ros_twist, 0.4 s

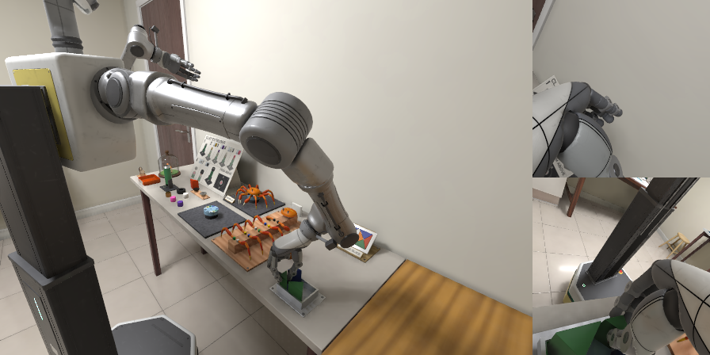R 219 -582 48, -2 1 -100, -47 88 2, 11, tips 16 37 134, 25 64 135, 7 63 135, -11 46 60. L 573 70 633, 46 -84 -29, -79 -53 31, 104, tips 9 10 133, 25 -112 135, 6 -113 135, -11 -113 131. Base. Camera -318 -827 570, 81 47 -35, 51 -86 2

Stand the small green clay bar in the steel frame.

right_twist: {linear: {x: 0.000, y: 0.000, z: 0.000}, angular: {x: 0.00, y: 0.00, z: 0.00}}
right_gripper: {position: 0.016}
right_thumb: {thumb_x: 0.003, thumb_y: -0.033, thumb_z: 0.008}
right_index: {index_x: 0.002, index_y: 0.022, index_z: 0.006}
right_middle: {middle_x: 0.000, middle_y: 0.017, middle_z: 0.004}
right_ring: {ring_x: 0.000, ring_y: 0.000, ring_z: 0.000}
left_twist: {linear: {x: 0.000, y: 0.000, z: 0.000}, angular: {x: 0.00, y: 0.00, z: 0.00}}
left_gripper: {position: 0.104}
left_thumb: {thumb_x: 0.000, thumb_y: 0.000, thumb_z: 0.000}
left_index: {index_x: 0.000, index_y: 0.000, index_z: 0.000}
left_middle: {middle_x: 0.000, middle_y: 0.000, middle_z: 0.000}
left_ring: {ring_x: 0.000, ring_y: 0.000, ring_z: 0.000}
cmd_vel: {linear: {x: 0.000, y: 0.000}, angular: {z: 0.000}}
